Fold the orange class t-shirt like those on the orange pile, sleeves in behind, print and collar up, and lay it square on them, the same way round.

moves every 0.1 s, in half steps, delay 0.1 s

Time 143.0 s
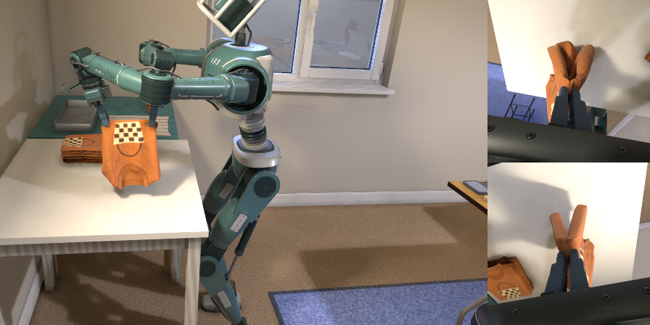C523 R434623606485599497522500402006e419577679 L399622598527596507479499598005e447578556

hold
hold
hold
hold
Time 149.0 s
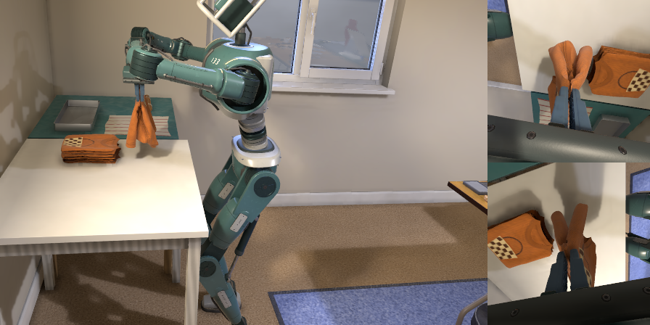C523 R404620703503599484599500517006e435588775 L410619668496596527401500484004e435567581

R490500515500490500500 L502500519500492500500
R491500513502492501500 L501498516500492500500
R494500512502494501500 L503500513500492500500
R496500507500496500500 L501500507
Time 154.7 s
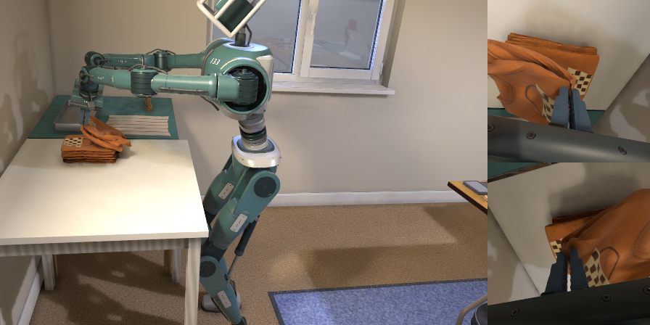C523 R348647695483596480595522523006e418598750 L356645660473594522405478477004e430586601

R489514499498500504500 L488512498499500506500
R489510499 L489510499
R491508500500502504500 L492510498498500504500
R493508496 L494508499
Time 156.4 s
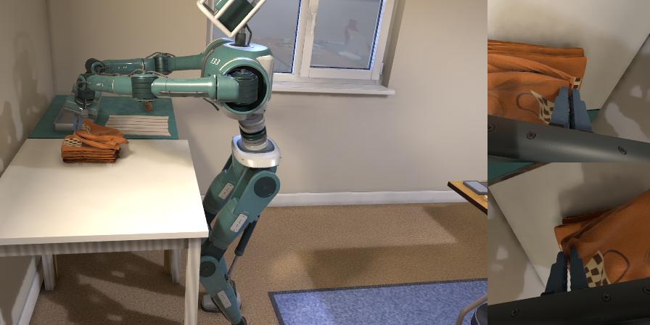C523 R343652693473594479593531518006e418601750 L350651658466591522407469482004e430590603

R493508496499504506500 L488508496499504506500
R492508498499502506500 L488510496499502506500
R492510498499502506500 L488510498499502506500
R492512498499502506500 L488510496499502506500
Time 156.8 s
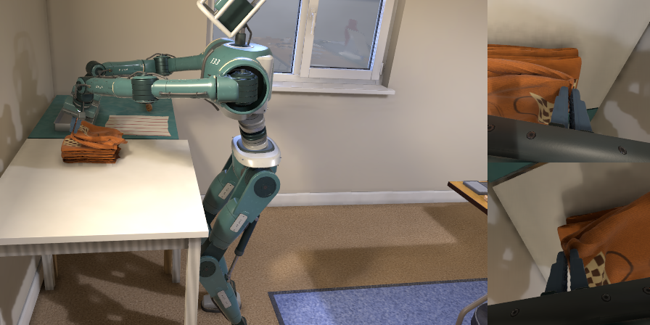C523 R341654692467592479592536515006e418602750 L347653657462590522408464485004e430592604

R492512498500502504500 L490510497499502506500
R492512498500502504500 L492512498499502506500
R495510497498502504500 L494512499
R496510498498502504500 L494510499500500504500
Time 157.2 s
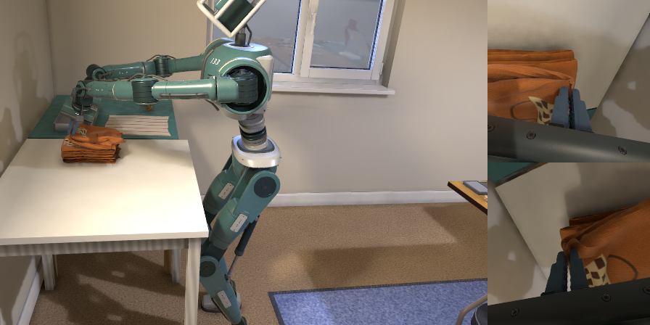C523 R340657692464591479591539514006e419604749 L345656656459588522409461486004e430594604

R496508500 L494508499
R496506500501500503500 L496506498
R498504499 L497504501
hold
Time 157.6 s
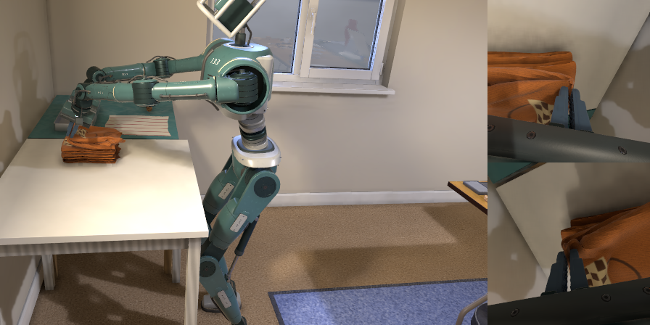C523 R339658692463590479590541513006e419605749 L344657656458588522409460486004e430595605

R500500500
hold
hold
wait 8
R498502499499500502500 L496500498499502502500
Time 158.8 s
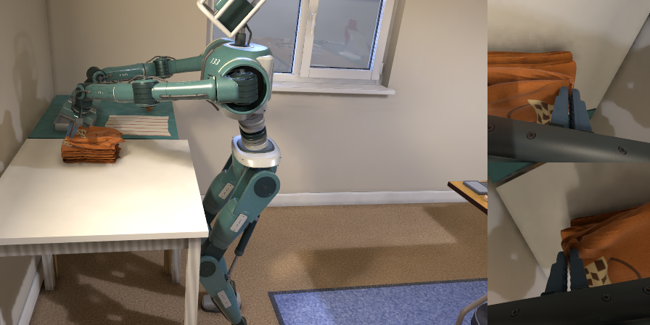C523 R339658692463590479590541513006e419605749 L344657656458588522409460486004e430595605

R496504500 L494502499500502504500
R494506499500502504500 L494506499
R492506498500502504500 L492508498500500504500
R492508498500502504500 L489508499499502506500
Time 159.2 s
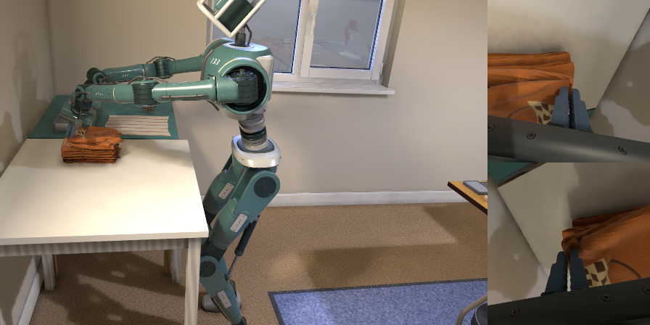C523 R338659691460589479590543513006e419605749 L343658656456587522410457487004e430596606

R492508498500500504500 L489508499
R494510499500500504500 L492510498500500504500
R494512499498502504500 L492512498500500504500
R494512499498502504500 L494512499
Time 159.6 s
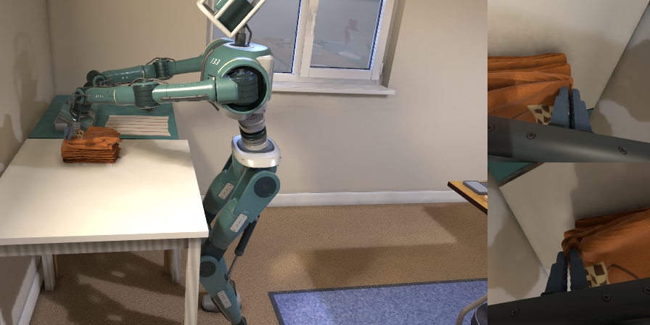C523 R336661691458588479588545512006e419606748 L341660655453586522412455488004e431597607

R496512500 L494510499499500502500
R497510501501500503500 L496508500498500504500
R498506499 L497508501
R498504499
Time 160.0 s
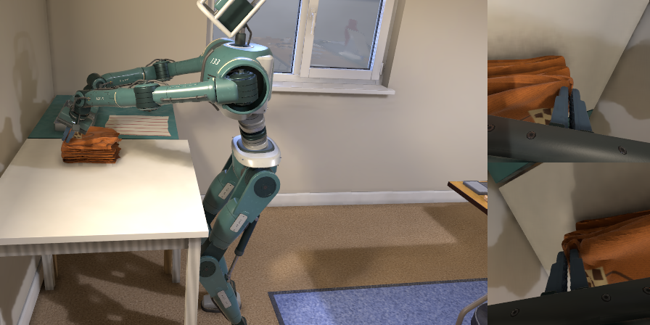C523 R336663691456587479588547511006e419607748 L340662655452585521412453489004e431599609

hold
hold
hold
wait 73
R498498499499500502507 L496498498502500501510
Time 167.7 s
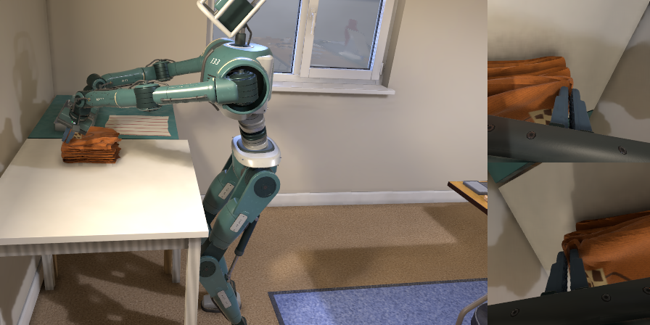C523 R335664691456587479588547511006e419608748 L340662655452585521412453488004e431599609

R494496499499500502517 L494496499501500503519
R492494498499500502500 L492496498
R490492497500500504528 L491494500498500504515
R489492499500500504500 L492492498
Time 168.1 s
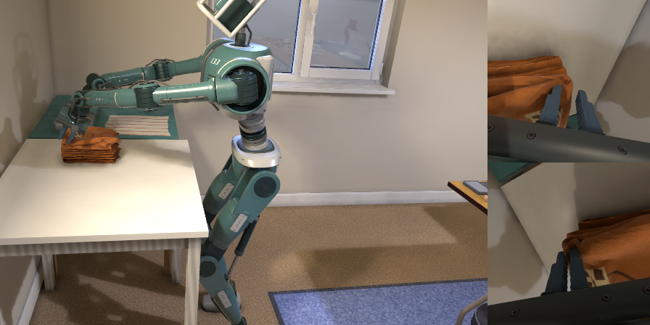C523 R334662690455586478587549511011e419607747 L339661655450584521413452488032e431599610

R492492498500500504528 L492490498500500504507
R494490499 L492490498
R496488498499500502514 L494490499499500502503
R496484498 L497484501
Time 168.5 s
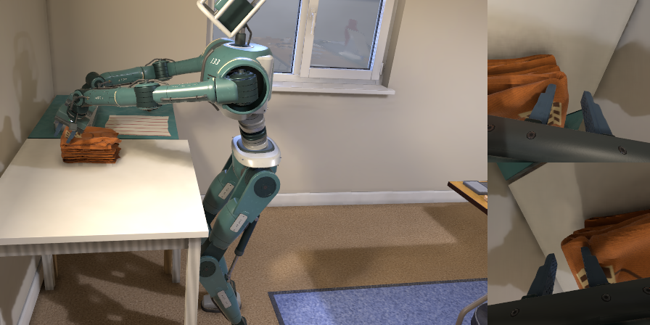C523 R332661690453585478586550511042e418607747 L337660654448583521414450488042e431598610

R500480500500500500503 L502478501500502500503
R502474501 L503474499e498476483
R504470502500500500505 L503472499500500500505
R510466503 L509468500
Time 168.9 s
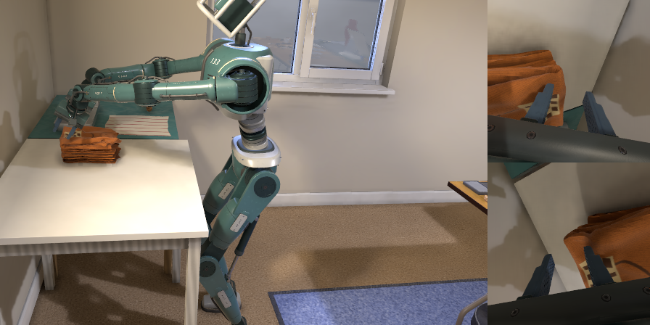C523 R332656690453585478586551511049e418605748 L337655654448583521414449489049e430595608

R516462504501500498500 L516462504501500498500
R527458505500498496500 L529458504500498496500
R535460507500496496500 L542460506500496496500
R537474510503498495500 L544474502500494496500
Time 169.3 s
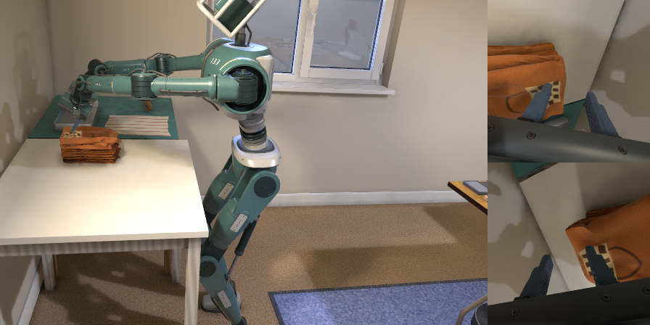C523 R337647691454586478586549512050e419602751 L342646656449584521414451488050e430589602

R536490509503500495500 L542490497501494494500
R537498510504500493500 L546498494500494491500e504478471
R543498513505498491500 L553498494501494489500e504472471
R548494516505498491500 L559496495501494489500e504476471
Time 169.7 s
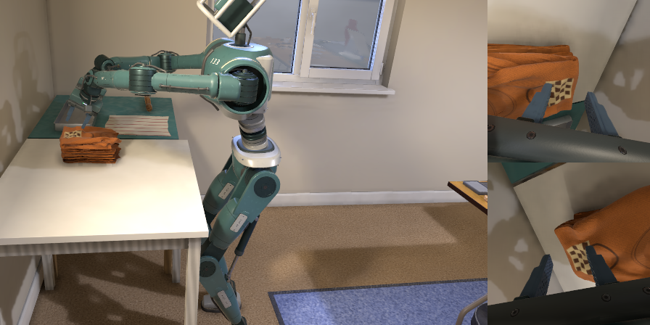C523 R345645693458589480588545514050e421600757 L352643655453586519412455484050e430583594

R554494517505500491500 L564496493499492488500
R556496518506500489500 L569496493499490488500
R558496519506498488500 L572494492499490488500
R560494520506500488500 L573494493500490487500
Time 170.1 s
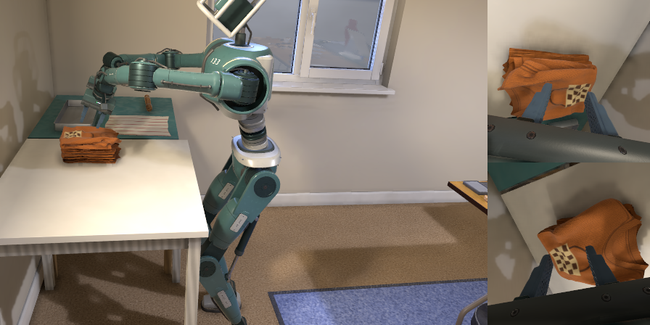C523 R357643697465592483591538516050e425598763 L366642654458589517410462477050e432578587

R564494520506500488500 L576494492502490488500e510480472
R564494520506498488500 L576494492502490488500e511476474
R563494521506498488500 L579494491501490485500
R563494521506500488500 L579494491501490485500
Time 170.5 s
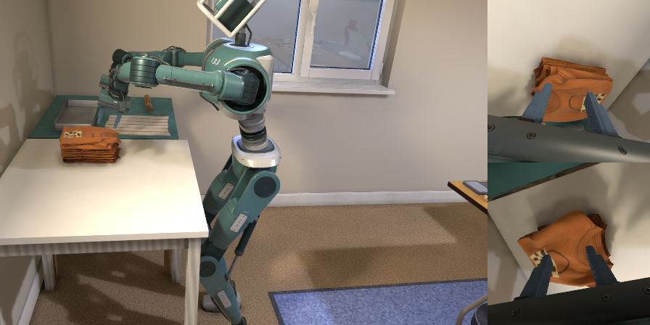C523 R371642702473595487594529519050e429596769 L383641653466593515409471470050e434573580

R564494520506500489500 L576494492500490487500
R562494519506500489500e520484522 L575494494500490487500
R560494520506500488500 L573494495500492487500
R556494518507498490500 L569496493499492488500e508484488
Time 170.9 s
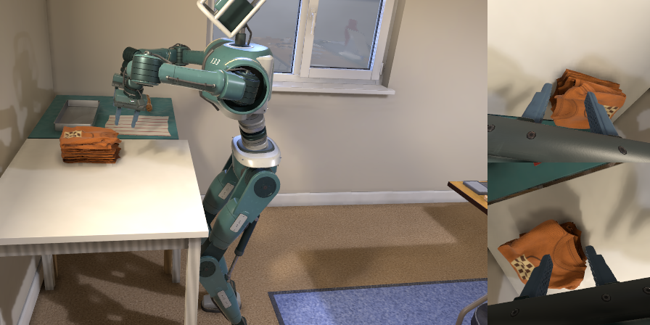C523 R385640707481598492596520520050e434594774 L400640651474596513409481463050e437570575

R553494516507498490500 L564496493499492488500
R550496517506500489500 L562496494501492489500
R546496515505500491500 L555494494501492489500
R539496511504500493500 L547496495500494491500
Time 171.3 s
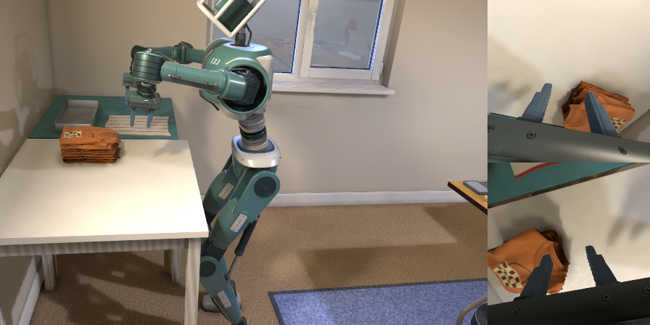C523 R397639710488599496597513521050e438592778 L414639650481597513411488457050e438568572

R533496510504500493500 L538498497499496493500
R520498506 L521498498
L507498499
hold
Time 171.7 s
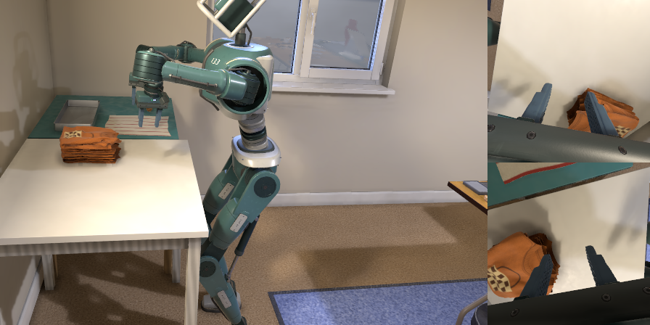C523 R402638712492600498597509521050e441591780 L421638650485598512411492455050e439567571

hold
R500498500500500500509 L499498502500500500509
R500494500500500500522 L499494502500498500523
R500490500 L500492500
R500490500500500500525 L500490500500500500526
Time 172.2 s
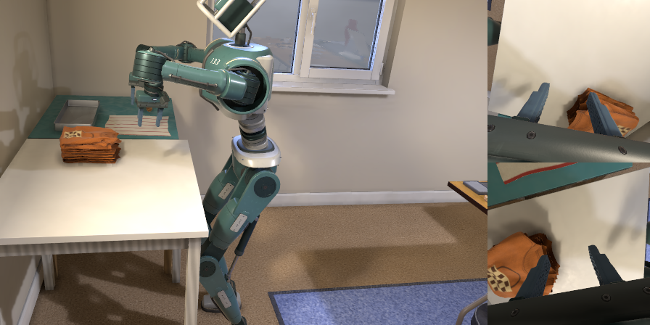C523 R402638712492600498597509521063e441591780 L421637650484598512412492454061e439567571

R498490499 L500490500
R498490499500500500520 L498490499500500500521
R500488500 L498490499
R502490501500500500514 L500490500500500500514
